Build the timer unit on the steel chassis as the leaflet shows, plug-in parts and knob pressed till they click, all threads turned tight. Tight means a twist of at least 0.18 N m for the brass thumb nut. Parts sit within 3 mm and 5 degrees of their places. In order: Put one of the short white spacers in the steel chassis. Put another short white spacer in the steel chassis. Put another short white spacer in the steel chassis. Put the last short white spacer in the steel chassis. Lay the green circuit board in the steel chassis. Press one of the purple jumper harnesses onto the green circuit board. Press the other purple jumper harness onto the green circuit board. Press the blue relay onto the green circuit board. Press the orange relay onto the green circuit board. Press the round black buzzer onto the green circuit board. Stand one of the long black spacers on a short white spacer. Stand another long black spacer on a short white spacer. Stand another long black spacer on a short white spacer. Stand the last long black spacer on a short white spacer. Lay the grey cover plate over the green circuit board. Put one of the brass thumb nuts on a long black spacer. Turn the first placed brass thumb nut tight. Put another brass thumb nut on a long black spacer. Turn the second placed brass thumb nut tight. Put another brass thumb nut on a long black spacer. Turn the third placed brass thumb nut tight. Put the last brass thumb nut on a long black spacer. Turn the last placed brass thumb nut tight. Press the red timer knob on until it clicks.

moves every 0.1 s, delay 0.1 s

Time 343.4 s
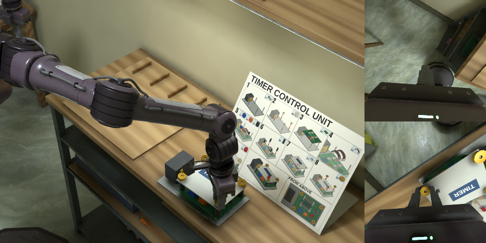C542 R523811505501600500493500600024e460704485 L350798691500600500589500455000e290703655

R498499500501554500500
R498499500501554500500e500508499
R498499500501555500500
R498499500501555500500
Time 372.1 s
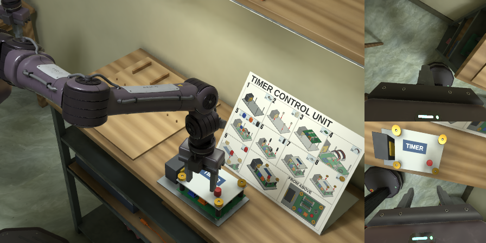C542 R510789503500600500587499450060e448693474 L349798691500600500589500455000e290702655

hold
hold
hold
hold
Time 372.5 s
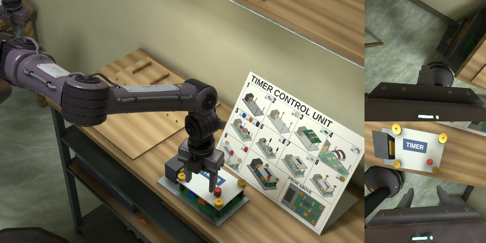C542 R510789503500600500587500450060e447692473 L350798691500600500589500455000e290702655

hold
R499499499
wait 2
R498499499
hold
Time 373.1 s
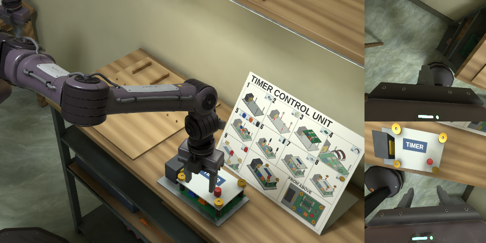C542 R510789503500600500587500450060e447692473 L350798691500600500589500455000e290702655

hold
hold
hold
hold
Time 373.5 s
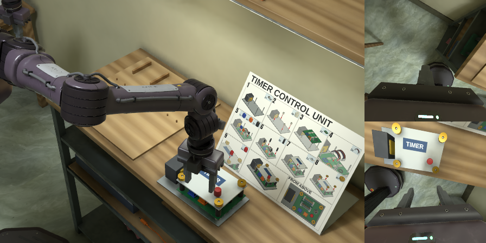C542 R510789503500600500587500450060e447692473 L350798691500600500589500455000e290702655

hold
hold
hold
hold
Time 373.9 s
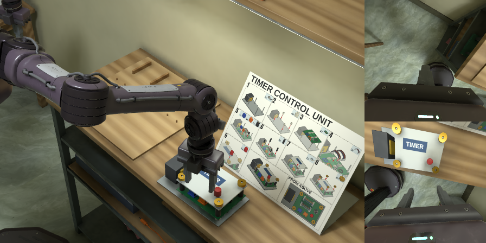C542 R510789503500600500587500450060e447692473 L350798691500600500589500455000e290702655

done
